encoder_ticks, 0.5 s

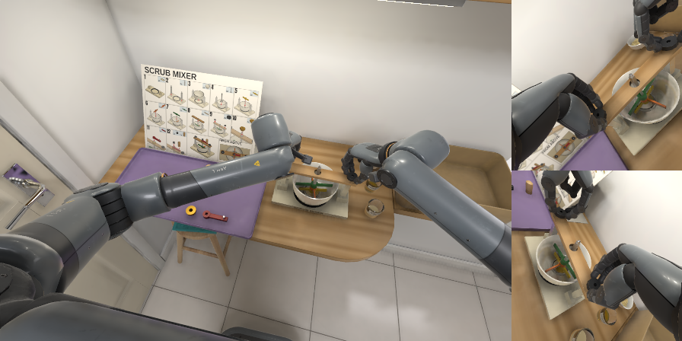R joints 26 51 -41 107 46 -55 15, 583 -171 150, -1 -1 -100, 84 55 -1, 20, tips 16 28 123, 25 65 124, 6 65 125, -13 40 61. L joints 38 30 -56 98 21 -69 50, 593 17 152, -1 1 -100, -96 27 1, 20, tips 18 -29 123, 25 -65 124, 6 -66 124, -13 -41 61. Torso joints 807. Base. Head 11 53. Camera 121 15 714, 59 12 -79, 20 -98 0
2341,2626,1586,3264,2569,1417,2219,20,16,28,123,25,65,124,6,65,125,-13,40,61,2481,2390,1416,3164,2284,1265,2622,20,18,-29,123,25,-65,124,6,-66,124,-13,-41,61,807,0,0,2048,2178,2648

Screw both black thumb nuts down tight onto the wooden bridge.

2312,2403,1587,3222,2090,1059,2864,6,17,31,122,25,64,124,6,62,124,-13,41,58,2624,2471,1402,3042,2934,1412,1750,5,17,-37,122,25,-62,124,6,-64,123,-13,-42,60,807,0,0,2048,2177,2647
